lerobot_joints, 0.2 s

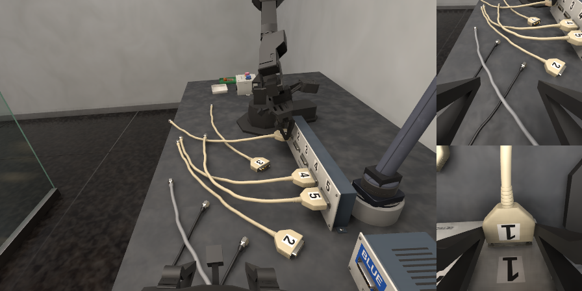R joints 70 -22 147 17 58 -109, 73 -282 59, -25 5 -97, -19 -98 0, 52. L joints 29 13 111 66 57 64, 356 127 114, -16 -79 -59, -97 24 -6, 66. Camera 372 306 414, -13 -84 -52, -98 20 -8
{"right_j1.pos": 70.0, "right_j2.pos": -21.8, "right_j3.pos": 147.0, "right_j4.pos": 17.5, "right_j5.pos": 58.4, "right_j6.pos": -108.8, "right_grip.pos": 79, "left_j1.pos": 29.1, "left_j2.pos": 13.5, "left_j3.pos": 111.1, "left_j4.pos": 65.6, "left_j5.pos": 57.2, "left_j6.pos": 64.2, "left_grip.pos": 100}

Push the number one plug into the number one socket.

{"right_j1.pos": 70.0, "right_j2.pos": -21.9, "right_j3.pos": 147.0, "right_j4.pos": 17.6, "right_j5.pos": 58.7, "right_j6.pos": -109.4, "right_grip.pos": 100, "left_j1.pos": 29.1, "left_j2.pos": 13.5, "left_j3.pos": 111.1, "left_j4.pos": 65.6, "left_j5.pos": 57.2, "left_j6.pos": 64.2, "left_grip.pos": 100}
